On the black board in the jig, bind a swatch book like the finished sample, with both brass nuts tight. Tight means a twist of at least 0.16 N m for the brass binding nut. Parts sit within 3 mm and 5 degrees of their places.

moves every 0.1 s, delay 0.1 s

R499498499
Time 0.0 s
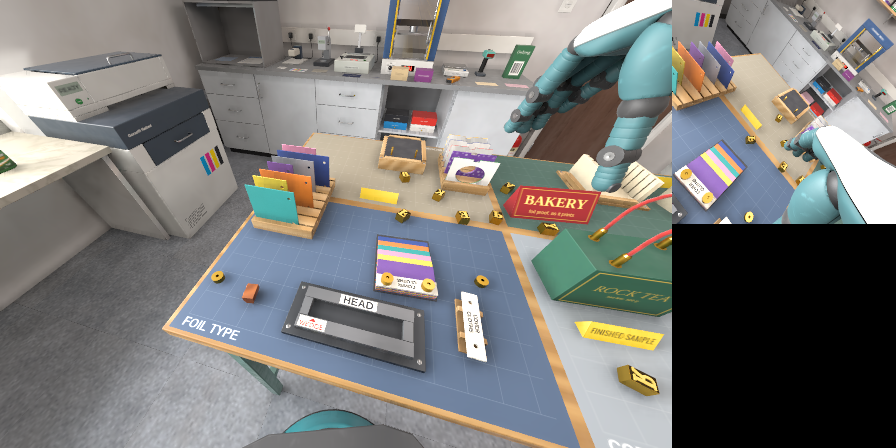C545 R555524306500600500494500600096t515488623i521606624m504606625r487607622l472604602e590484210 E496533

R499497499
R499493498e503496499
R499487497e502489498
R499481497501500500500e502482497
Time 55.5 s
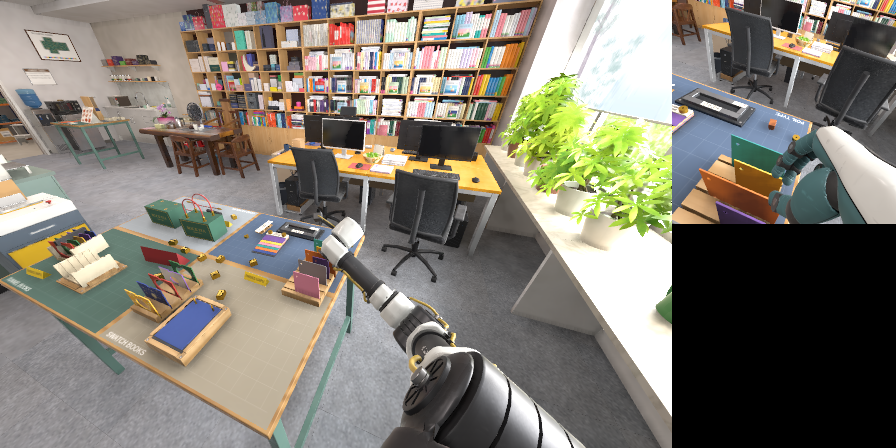C532 R496632420462590520536494593013t515533624i524561625m506561625r490540566l478539560e546614320 E454532

hold
R500511498
R500523497
R500527497
R500522498
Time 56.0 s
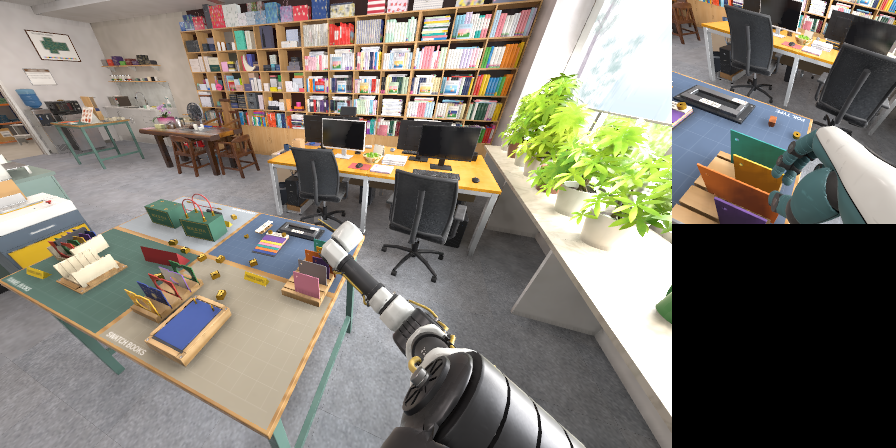C532 R496637420462590520536494593013t515533624i524561625m506561625r490540566l478539560e545616318 E454532

R501517499
R500513499
R500506499
hold
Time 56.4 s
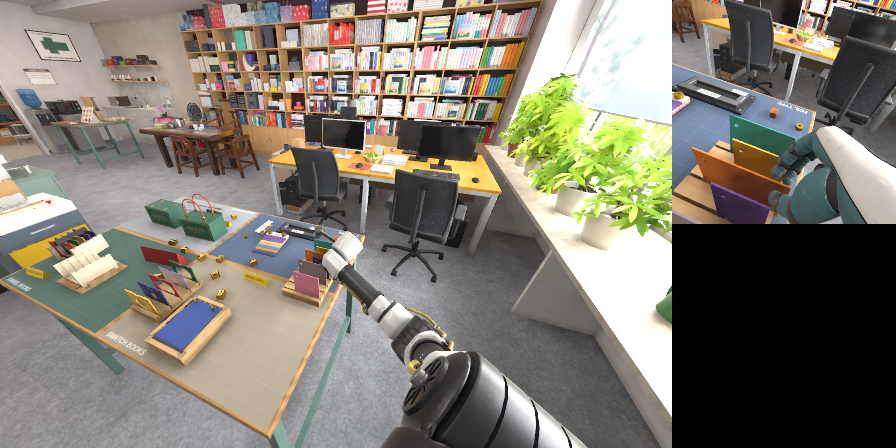C532 R497645420462590520536494593013t515533624i524561625m506561625r490540566l478539560e544618316 E454532

hold
hold
Rt500505500i500495500m500495500
hold
Rt500505500i500495500m500495500
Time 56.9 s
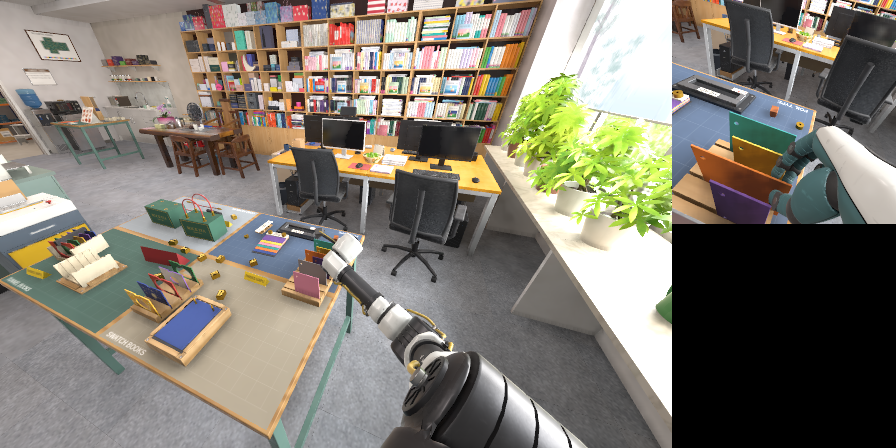C532 R497646420462590520536494593006t515537625i524557625m506557625r490540566l478539560e544618316 E454532

Rt500505500i500495500m500495500
Rt500505500i500495500m500495500
Rt500502499i500499499m500499499
Rt501504498i499498499m500499499r500500498l501500498
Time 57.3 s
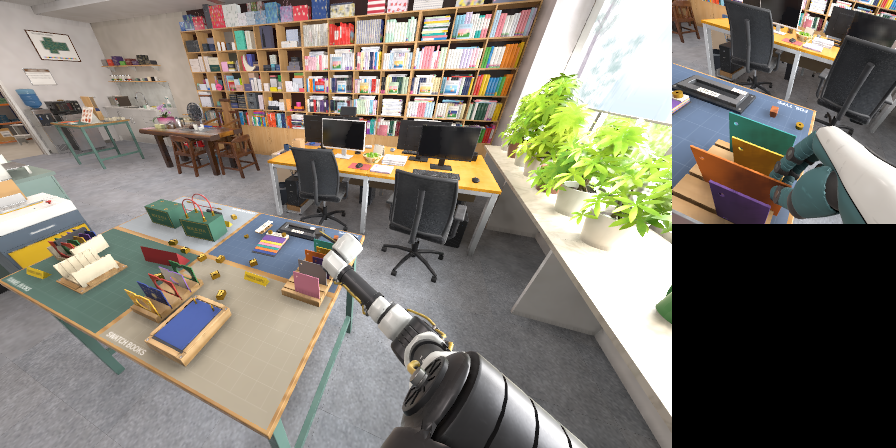C532 R497646420462590520536494593000t515539625i524554626m506554626r490540566l478539560e544618316 E454532

Ri499499499r500500497l501500497
Rt500506499i499496499m500496499r500500497
Rr500500497l500500498
hold
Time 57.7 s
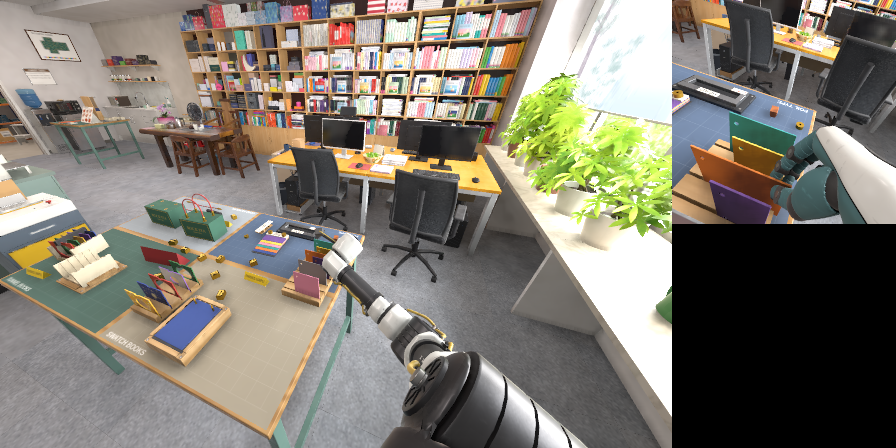C532 R497646420462590520536494593000t515540625i524554626m506554626r490540563l479539557e544618316 E454532

Rr500501498l500501498
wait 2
R499493498
R499483498
R499472498
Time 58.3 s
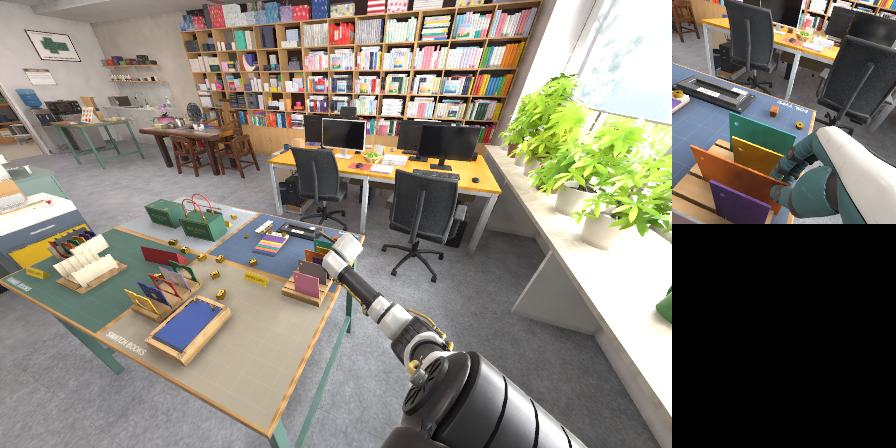C532 R497645419462590520536495593000t515540625i524554626m507554626r490541561l478540555e545618316 E454532

R499465497
R499458496
R499449496
R496445496499502502500
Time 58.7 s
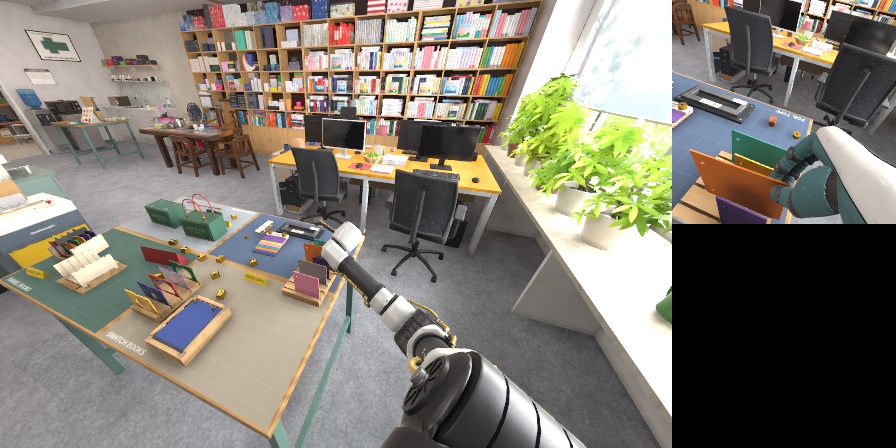C532 R496633419462590520536494593000t515540625i524554626m507553626r490541561l478540555e546615319 E454532

R490445495497504507500
R482452492496508514500
R473463490494513521500
R467474488492516526500
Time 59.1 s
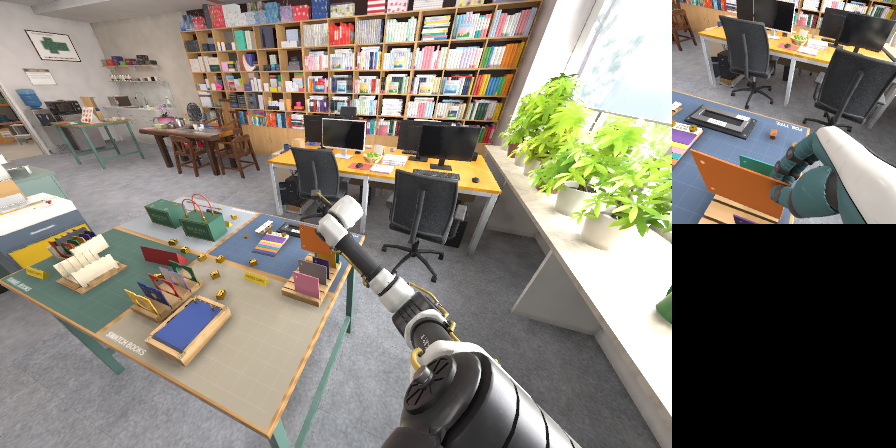C532 R491610417452585521544503590000t515540625i524554626m507553626r490541561l478540555e542608326 E454532

R464480486491517528500
R462487481490516529500
R459495476490513529500
R459507472489510527500
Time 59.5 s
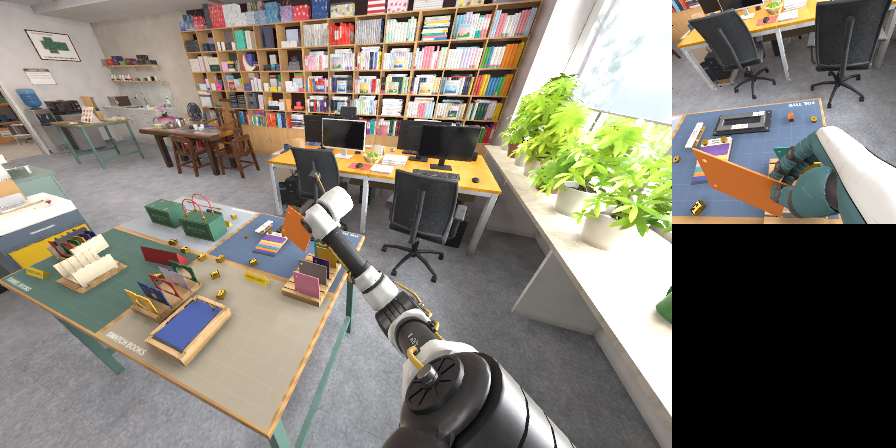C532 R475603411427564525556534575000t515540625i524554626m507553626r490541561l478540555e534612325 E454532

R461519469487506524500
R464528467485503521500
R466532467484502519500
R466533466481502518500
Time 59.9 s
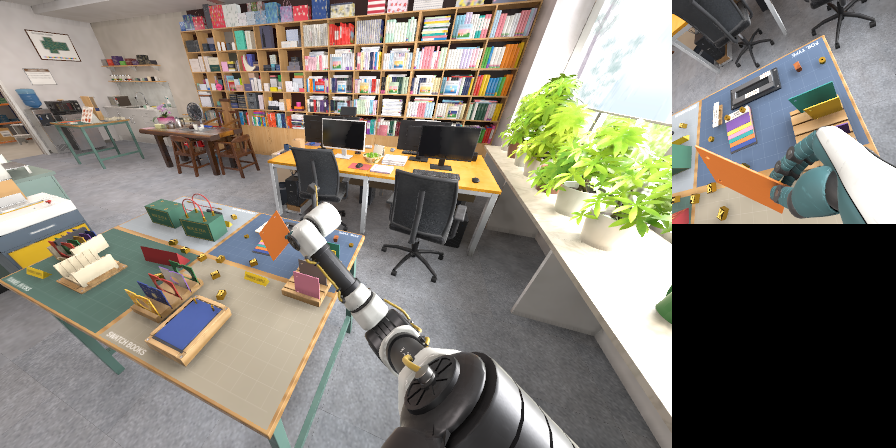C532 R461609401413544523548561563000t515539625i524554626m507553626r490541561l478540555e530618319 E454532

R466531466478503518500
R464529465476504518500t501506497i499497499
R463526464474504517500
R462521463472504516500
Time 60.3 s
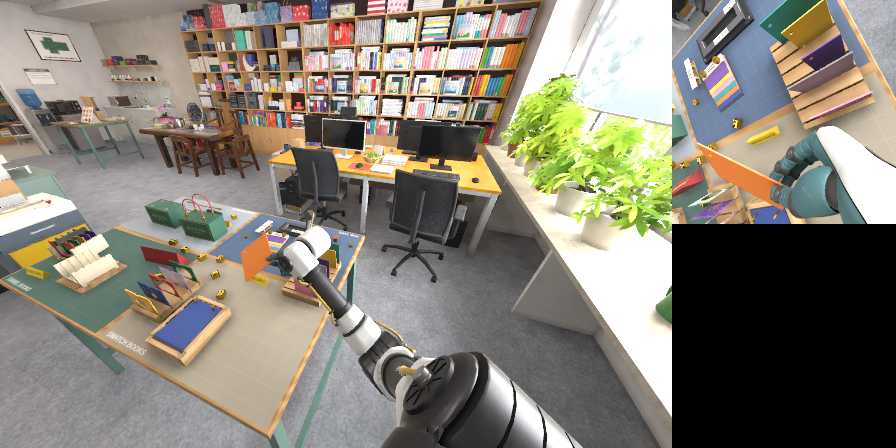C532 R444623385404524516528589535000t515539625i524554626m506553626r490541561l478540555e524626308 E454532

R462517463470504515500
R465512465471504513500
R469508469475503510500
R479503478483502506500
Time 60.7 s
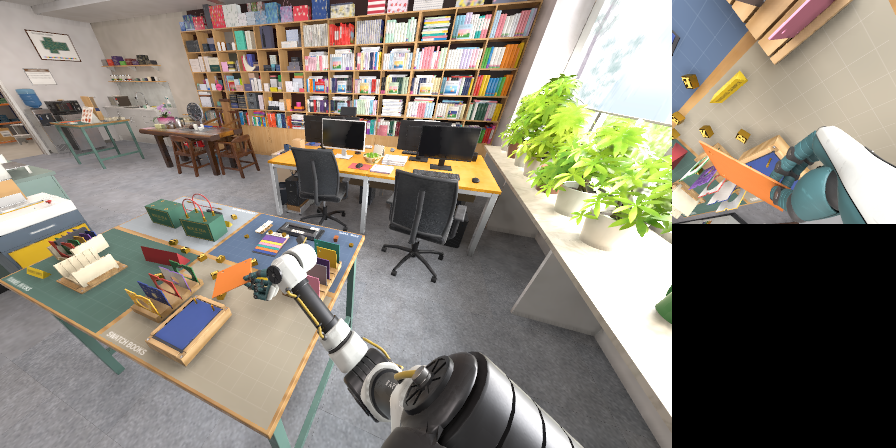C532 R430630371402511516510599495000t515539624i524553626m506553625r490541561l478540555e516629302 E454532

R490500489492500503500
hold
R500498499
R500498499500500500500
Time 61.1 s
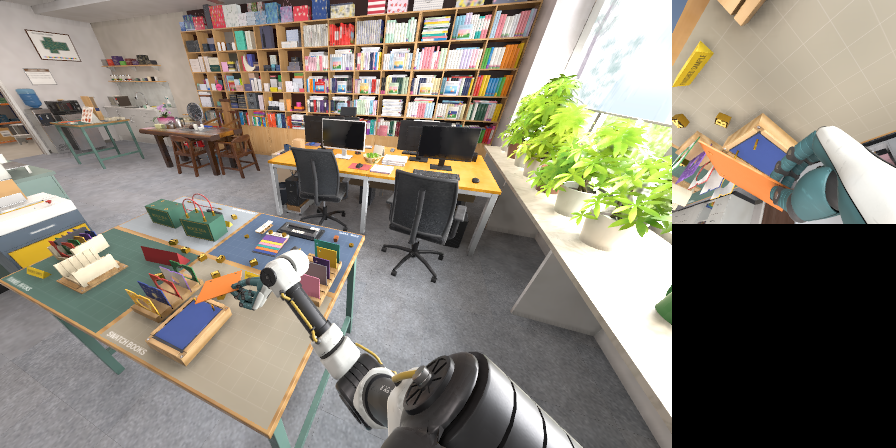C532 R426631368402508515506598484000t515539624i524553626m506553625r490541561l478540555e515629302 E454532

hold
hold
hold
B501504497
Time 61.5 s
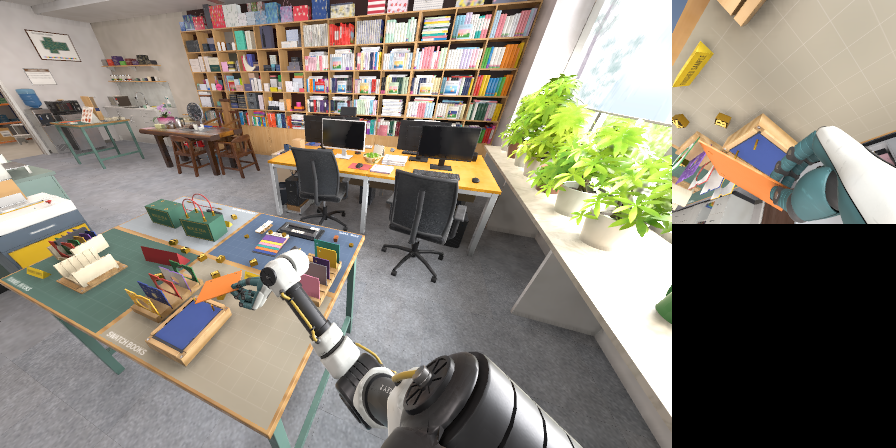C532 R425631368402508515506598483000t515539624i524553626m506553625r490541561l478540555e515629302 E454532

B503510493
B504518488
B506526483
B508533478
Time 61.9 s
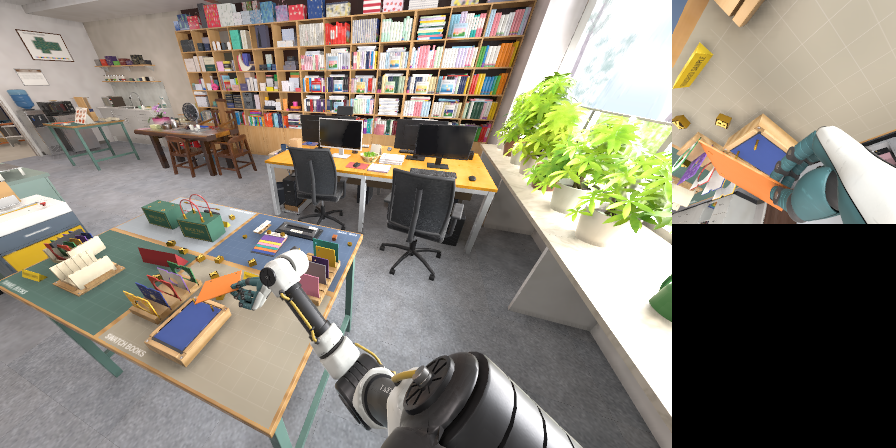C532 R425631367402508515506598483000t515539624i524553626m506553625r490541561l478540555e513629300 E454532

B510539473
B512546469
B514551466
B515555462
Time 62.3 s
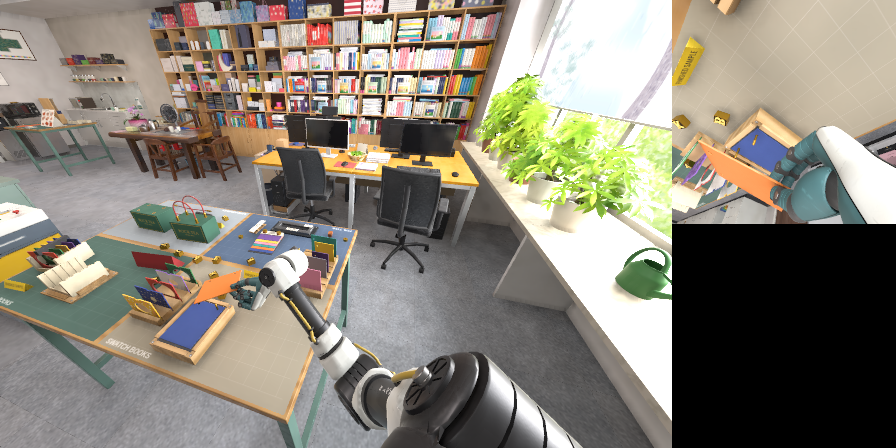C532 R425630367402508515506598483000t515539624i524553626m506553625r490541561l478540555e513629301 E454532

B516559460
B518563457
B519566455
B519567454
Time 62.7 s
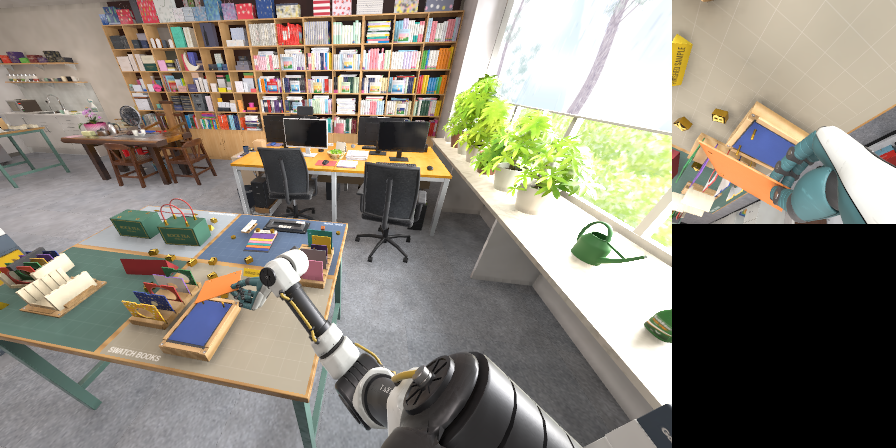C532 R425630367402508515506598483000t515539624i524553626m506553625r490541561l478540555e513629301 E454532

B518567454
B519569453
B519567454
B518566455
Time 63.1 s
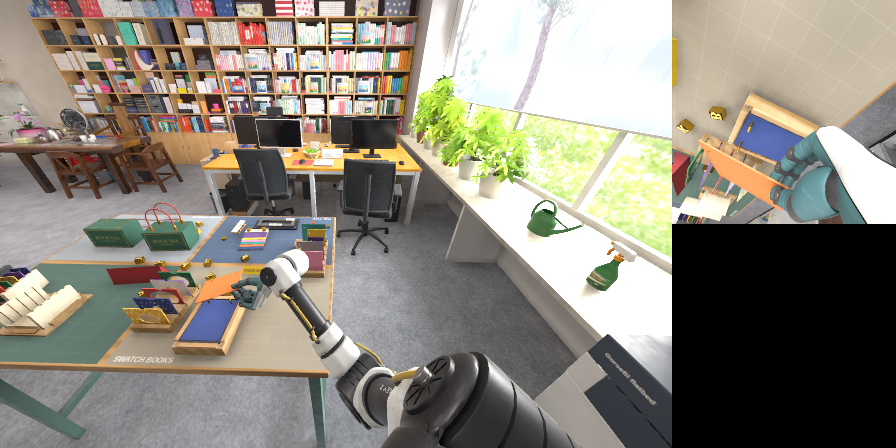C532 R425631368402508515506598483000t515539624i524553626m506553625r490541561l478540555e514629302 E454532

B517563457
B517560459
B515555462
B514551465
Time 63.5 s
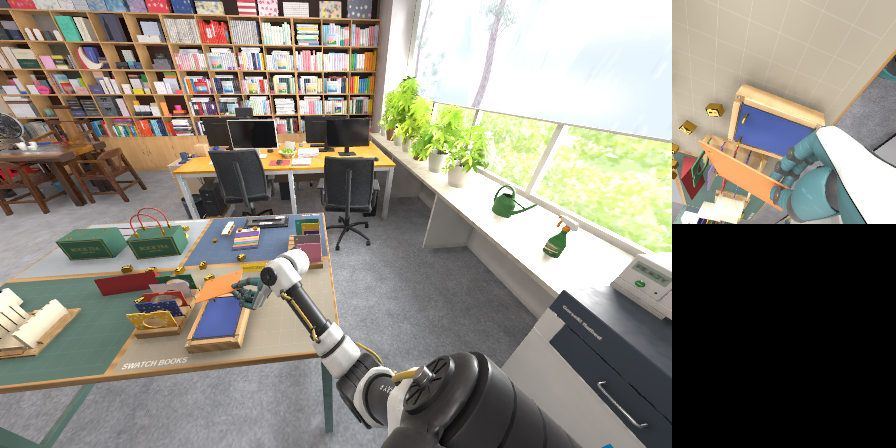C532 R426631368402508515506598484000t515539624i524553626m506553625r490541561l478540555e514629301 E454532

B512546469
B511541472
B509535476
B507528481
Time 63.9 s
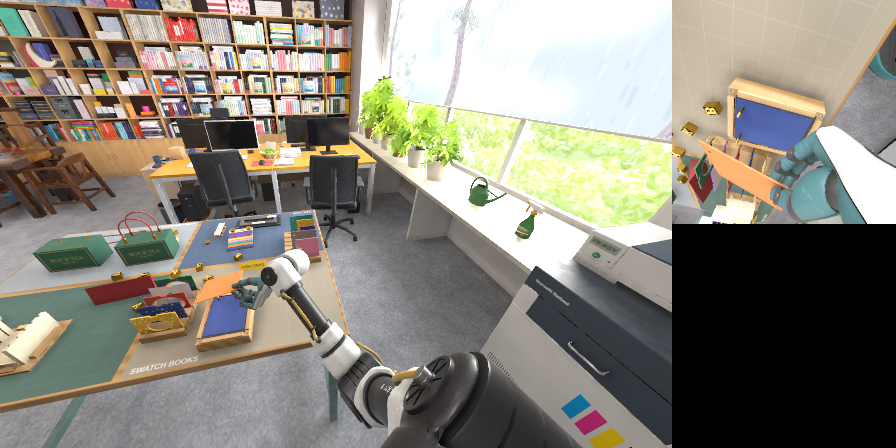C532 R426631368402508515506598483000t515539624i524553626m506553625r490541561l478540555e516629302 E454532

B505520487
B503512492
hold
hold
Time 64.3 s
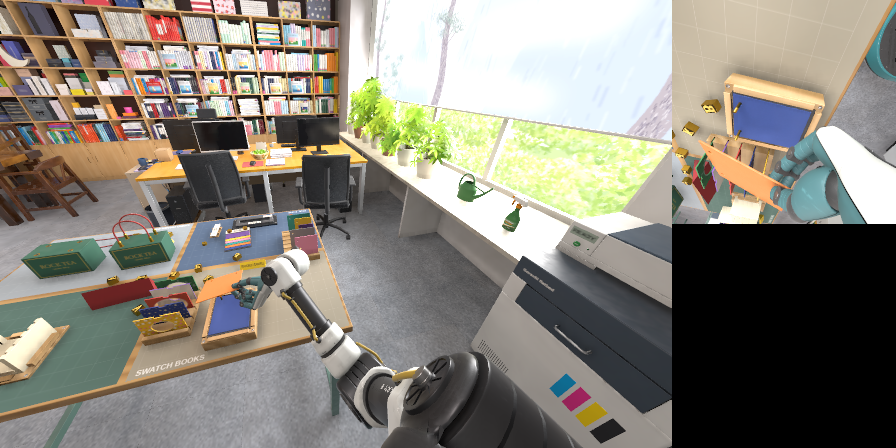C532 R426631368402509515506598483000t515539624i524553626m506553625r490541561l478540555e516629303 E454532

hold
Rt500506499i500498499
hold
hold
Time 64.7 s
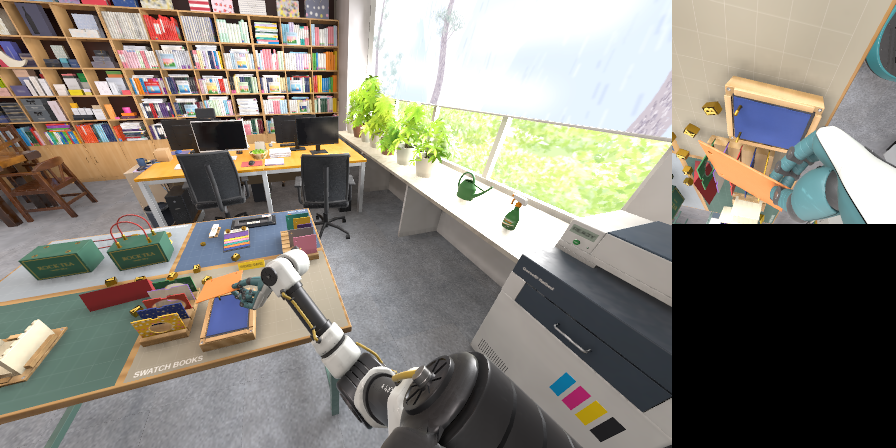C532 R425631368402508515506598483000t515539624i524553626m506553625r490541561l478540555e514629301 E454532

hold
hold
hold
hold
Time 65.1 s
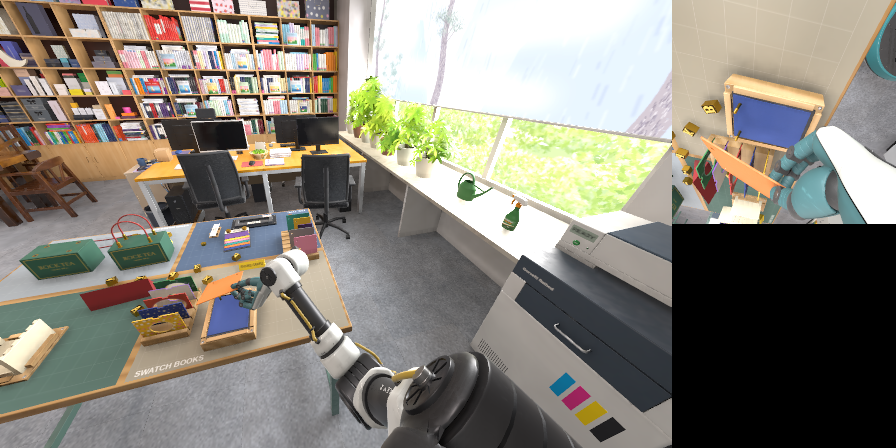C532 R426631368402508515506598483000t515539625i524554625m506553625r490541561l478540555e515629302 E454532

hold
R500508497501502502500
R500519495502503504500
R501530494503504505500
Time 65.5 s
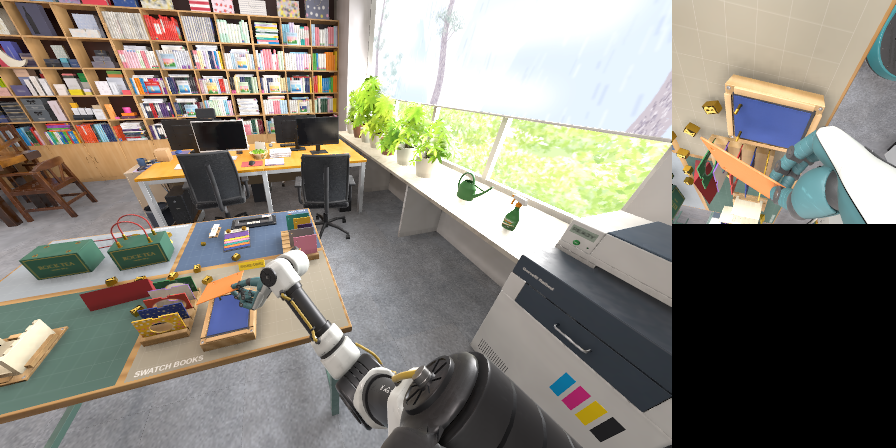C532 R425633367402507517504599484000t515539625i524554625m506553626r490541561l478540555e516631299 E454532

R501532494504505506500
R501531495504505505500
R501524495503504504500
R501514497502502503500
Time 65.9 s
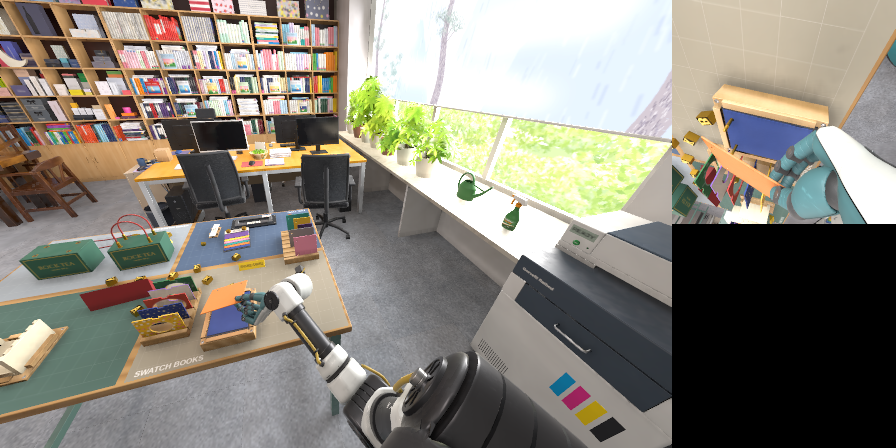C532 R426644366403499522496599488000t515539625i524554625m506553626r490541561l478540555e518634292 E454532

hold
R500499499500501500500
hold
hold
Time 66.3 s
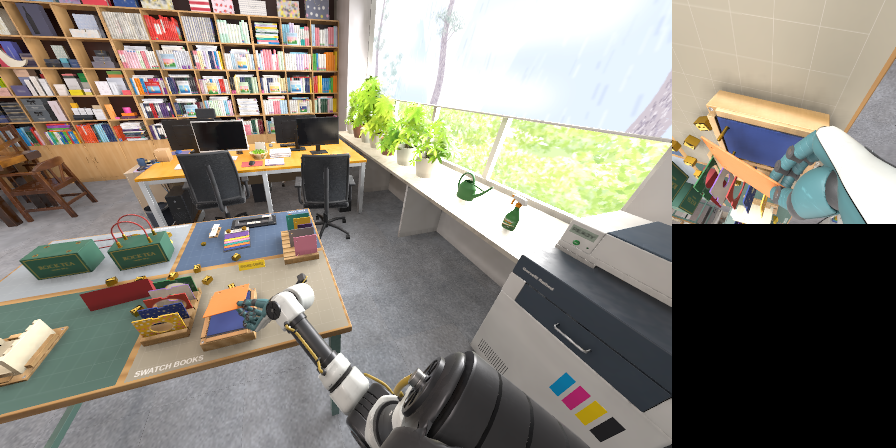C532 R426648366403496524494599490000t515539625i524554625m506553626r490541561l478540555e520635290 E454532

hold
hold
R499498499
R498498499
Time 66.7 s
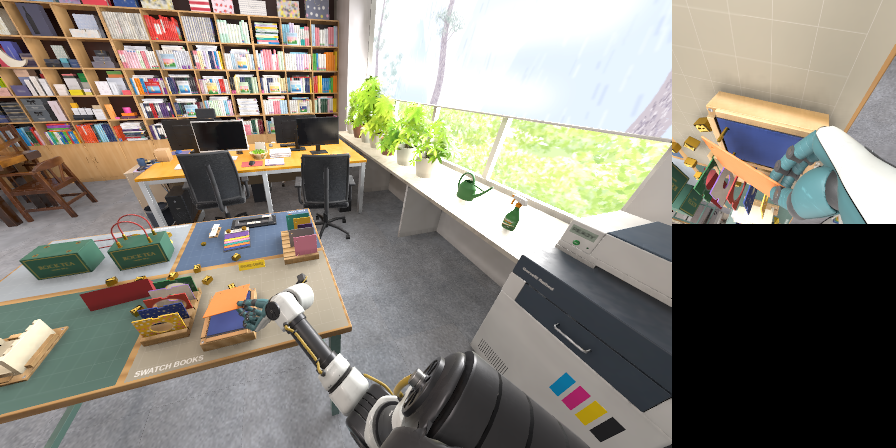C532 R426648366403497525494599490000t515539625i524554625m506553626r490541561l478540555e519635289 E454532

hold
hold
hold
R500504500501498504500
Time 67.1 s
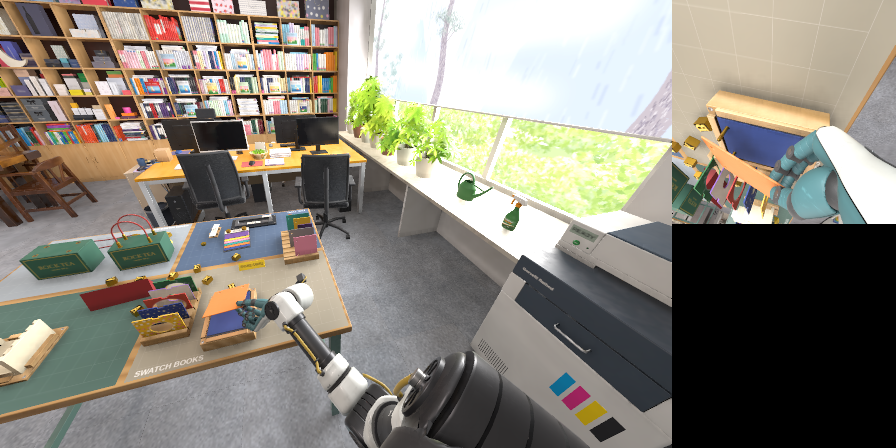C532 R426648366403497525494599490000t515539625i524554625m506553626r490541561l478540555e519635289 E454532

R500509500502498508500
R500511500503498508500
R500508500502499506500
R500505499
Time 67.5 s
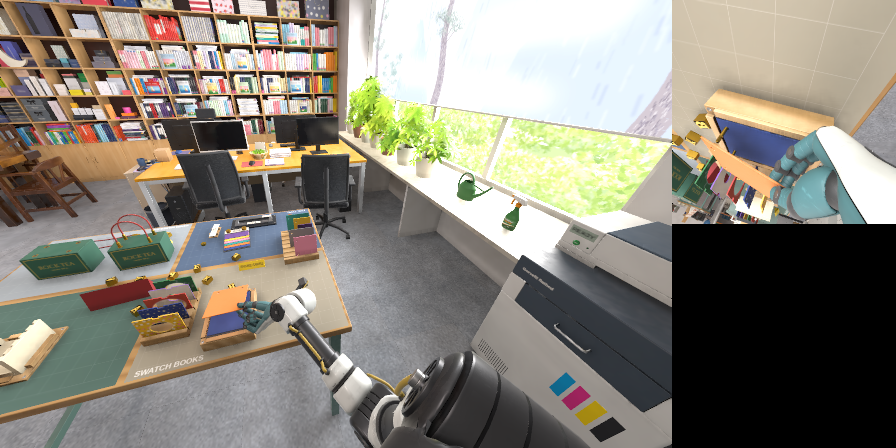C532 R425651366403489523486599492000t515539625i524554625m506553626r490541561l478540555e522635290 E454532

R500504499
R500503499
R500502499498500499500
R500500500496500499500
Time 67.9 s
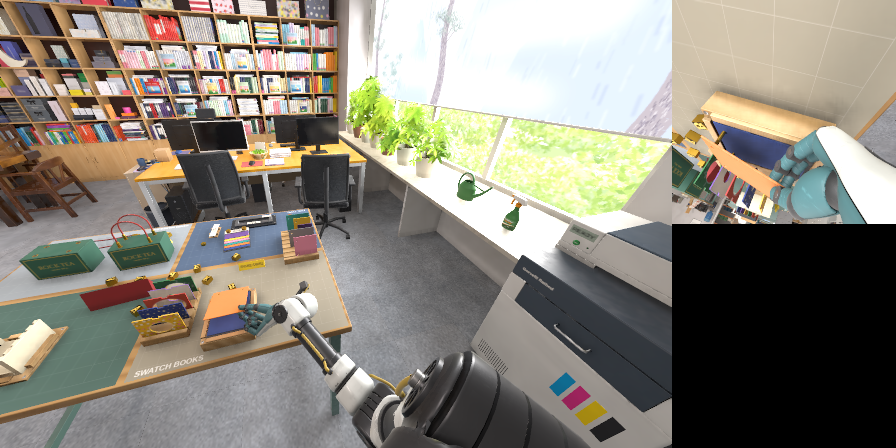C532 R426653366403486522484598492000t515539625i524554625m506552625r490541561l478540555e522635290 E454532

R499499500494500498500
hold
hold
R500498499
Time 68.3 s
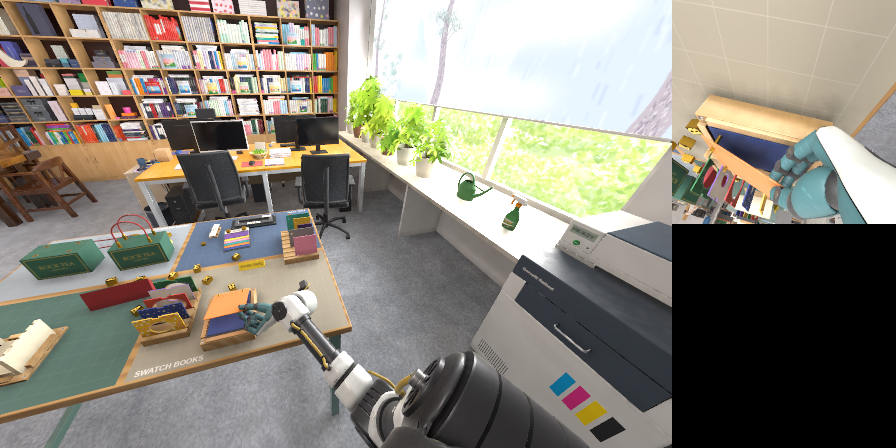C532 R425654366403490523486598486000t515539625i524554625m506552625r490541561l478540555e522634291 E454532

hold
hold
R500499498t500504499i500499500m500499500
R501498495t500499500i500499500m500499500
R503497487t500498500i500502500m500502500
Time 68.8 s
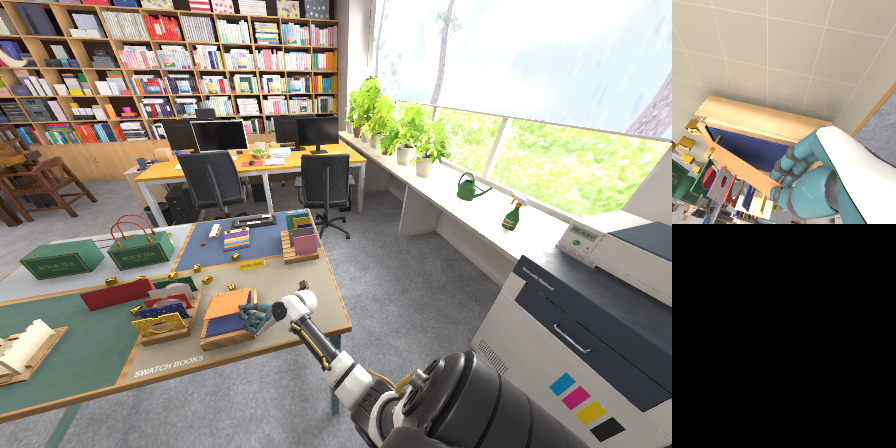C532 R426654366403489523486598486000t515538625i524554626m507553626r490541561l478540555e522635291 E454532

R507495480t500496500i500504500m500504500
R517489482t500494499i500508499m500508499r500500501l500500501
R526482493501500500500t500496500i500506500r500500502l500499502
R528477511506499496500t500498500l501499503
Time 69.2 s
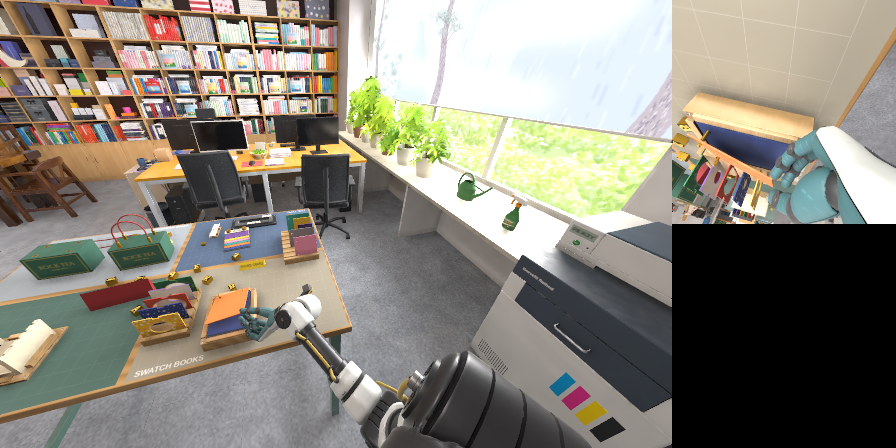C532 R430651361403490523486598486011t515533625i524560625m507559625r490541562l478540556e526636287 E454532

R525475528513498491500i499500500m500501500r500500502
R524481540519497486500r500500502l500500502
R526489546522496483500t500501499r500500502l500500502
R529493548522496482500i500499500r500500502
